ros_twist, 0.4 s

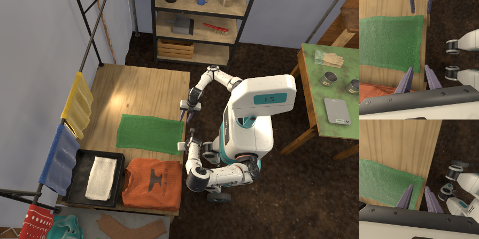R 358 -163 866, 18 23 -96, -98 0 -19, 40. L 359 42 866, 19 -22 -96, -97 -17 -15, 40. Base. Camera 428 571 2304, -2 -46 -89, -100 -6 6

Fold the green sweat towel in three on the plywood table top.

right_twist: {linear: {x: 0.002, y: -0.001, z: -0.003}, angular: {x: -0.02, y: 0.01, z: -0.02}}
right_gripper: {position: 0.040}
left_twist: {linear: {x: 0.003, y: -0.001, z: -0.002}, angular: {x: -0.05, y: 0.09, z: 0.44}}
left_gripper: {position: 0.040}
cmd_vel: {linear: {x: 0.000, y: 0.000}, angular: {z: 0.000}}
